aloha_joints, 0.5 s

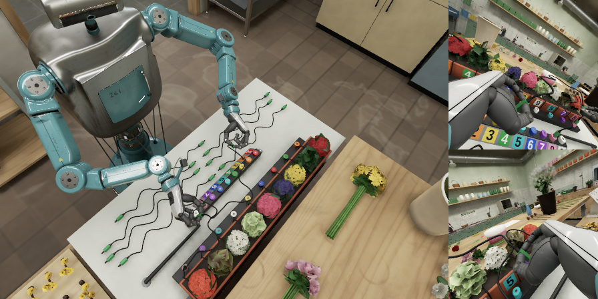R joints 55 23 -60 90 -18 -72 141, 678 -141 1022, 82 35 -45, 46 -87 16, 2, tips 18 34 106, 18 57 108, 7 45 62. L joints 49 51 -60 106 16 -20 126, 576 125 1022, 30 -90 -32, -95 -32 1, 1, tips 18 -35 106, 19 -58 108, 7 -45 63. Torso joints 336. Base. Camera 875 -326 1945, -30 40 -87, 74 67 5
[0.857, 0.888, -1.051, 1.847, 0.283, -0.355, 2.198, 0.01, 0.018, -0.035, 0.106, 0.019, -0.058, 0.108, 0.007, -0.045, 0.063, 0.958, 0.399, -1.051, 1.568, -0.319, -1.259, 2.457, 0.02, 0.018, 0.034, 0.106, 0.018, 0.057, 0.108, 0.007, 0.045, 0.062, 0.336, 0.000, 0.000, 0.000]

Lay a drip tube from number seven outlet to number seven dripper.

[0.751, 0.681, -0.916, 1.751, 0.142, -0.352, 2.252, 0.00, 0.020, -0.049, 0.098, 0.021, -0.043, 0.097, 0.007, -0.045, 0.063, 0.953, 0.239, -0.914, 1.115, -0.585, -1.025, 2.832, 0.00, 0.019, 0.049, 0.097, 0.022, 0.043, 0.099, 0.007, 0.045, 0.062, 0.336, 0.000, 0.000, 0.000]
